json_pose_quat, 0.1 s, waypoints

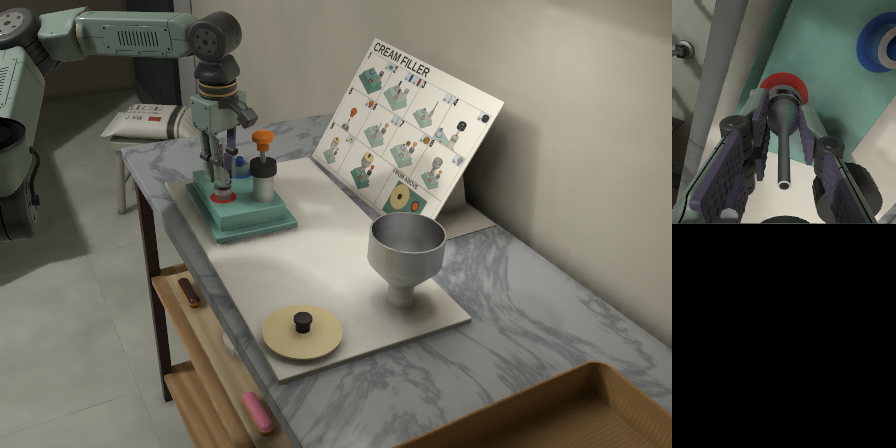R 612 17 116, 0 0 -100, 98 18 0, 22. Camera 79 -909 664, 56 64 -53, 77 -64 5
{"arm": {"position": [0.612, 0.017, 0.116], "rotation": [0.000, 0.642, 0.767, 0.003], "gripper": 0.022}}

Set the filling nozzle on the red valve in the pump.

{"arm": {"position": [0.612, 0.017, 0.109], "rotation": [0.002, 0.644, 0.765, 0.000], "gripper": 0.019}}
